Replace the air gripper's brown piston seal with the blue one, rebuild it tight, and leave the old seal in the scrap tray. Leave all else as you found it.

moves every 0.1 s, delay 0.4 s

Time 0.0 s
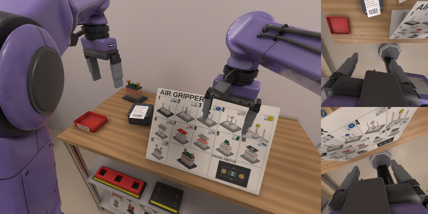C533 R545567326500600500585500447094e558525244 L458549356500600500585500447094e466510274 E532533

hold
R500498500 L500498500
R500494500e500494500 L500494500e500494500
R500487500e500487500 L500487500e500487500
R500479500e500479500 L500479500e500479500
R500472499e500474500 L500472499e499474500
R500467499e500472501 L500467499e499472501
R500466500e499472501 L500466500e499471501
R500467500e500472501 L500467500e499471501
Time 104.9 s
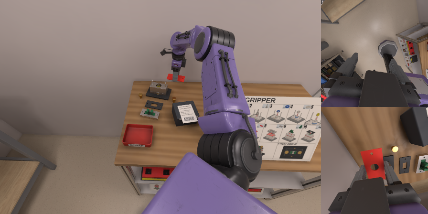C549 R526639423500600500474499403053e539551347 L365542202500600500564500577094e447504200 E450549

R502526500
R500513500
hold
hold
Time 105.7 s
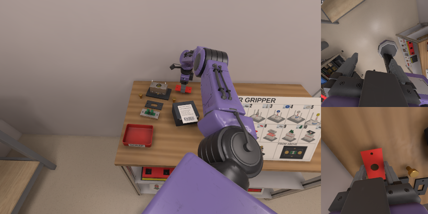C549 R538662425500600500474500403053e542567351 L365542202500600500564500577094e447504200 E450549

R500515500
R500512500
hold
R500503500500500500515
R500501499
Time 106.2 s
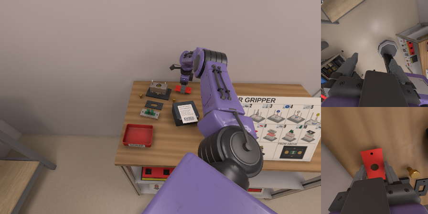C549 R538663425500600500474500403053e541569351 L365542202500600500564500577094e447504200 E450549

hold
hold
hold
hold
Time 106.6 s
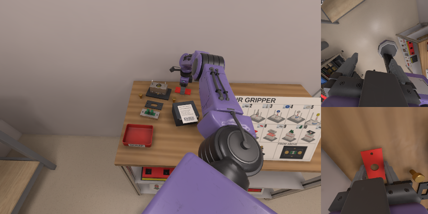C549 R538666425500600500474500403062e540571351 L365542202500600500564500577094e447503200 E450549

R500495500
R500488500
R499471500
R495455499e510464495
R486445498
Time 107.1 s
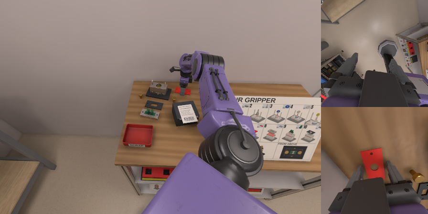C549 R538666425500600500474500403068e540572351 L365542202500600500564500577094e447504200 E450549

R475445496500500500494
R460454494
R449464493
R442473493
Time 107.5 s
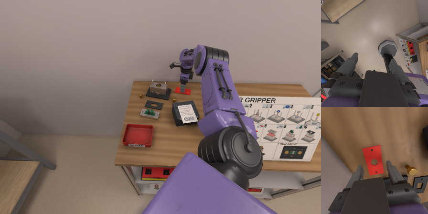C549 R537658425500600500474500403068e542566350 L365542202500600500564500577094e447504199 E450549

R438478493
R437481492
R438482491
R447485492
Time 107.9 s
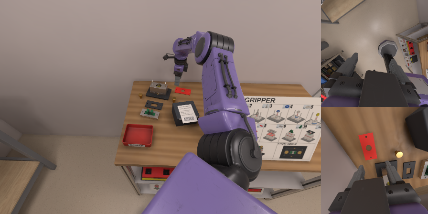C549 R525644423500600500474500403062e540554349 L365543202500600500564500577094e447504200 E450549

R460489494
R475493497
hold
hold
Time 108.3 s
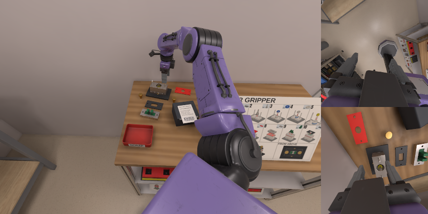C549 R507638421500600500474500403062e530550347 L365543202500600500564500577094e447504200 E450549

hold
hold
hold
hold
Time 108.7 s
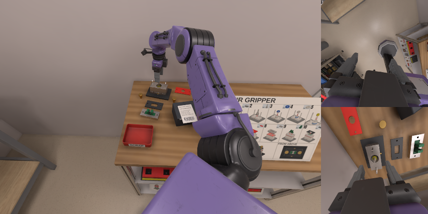C549 R498635420500600500474500403062e525550346 L365543202500600500564500577094e448504200 E450549

R500518500
R500535499
R501551499
R501555500
R501546500
R500532500
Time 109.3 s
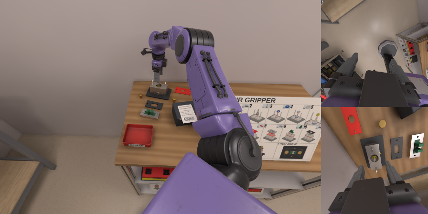C549 R498636420500600500474500403062e524550346 L365543202500600500564500577094e447504200 E450549

R500517500
hold
hold
hold
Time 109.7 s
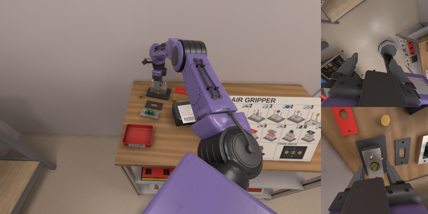C549 R498652420500600499474499403062e522560348 L365543202500600500564500577094e447503199 E450549

hold
R500500500500500500476
hold
hold
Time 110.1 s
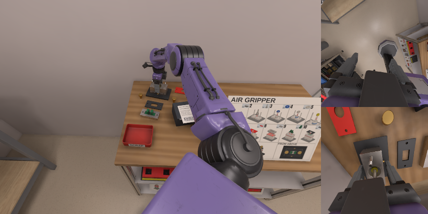C549 R498656420500600500474500403062e521563349 L365543202500600500564500577094e447504200 E450549

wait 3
R500477499e507484499
R500453499
R500432500
R503424500
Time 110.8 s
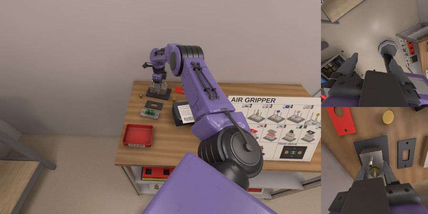C549 R498656420500600500474500403048e521563349 L365543202500600500564500577094e447504200 E450549

R517437501
R532457504
R549484506
R558503508
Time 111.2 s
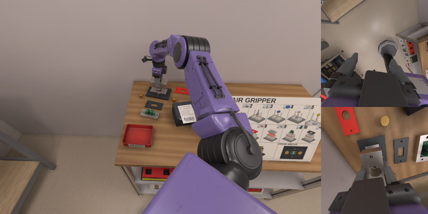C549 R498643419500600500474500403048e523556347 L365542202500600500564500577094e447503199 E450549

R562516507
R562522506
R560527506e531518505
R556532505
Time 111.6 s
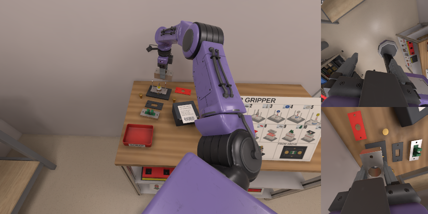C549 R508631421500600500474500403048e530547346 L365543202500600500564500577094e448504200 E450549

R547542505
R536549503
R522547502
R511537501
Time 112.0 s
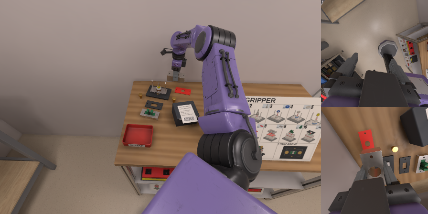C549 R527638423500600500474500403048e539550347 L365542202500600500564500577094e447503199 E450549

R504522500
R501510499
hold
hold
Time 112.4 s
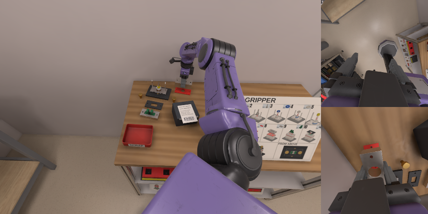C549 R538653424500600499474499403048e543559349 L365542202500600500564500577094e447503199 E450549

hold
hold
R499506499
R499512499
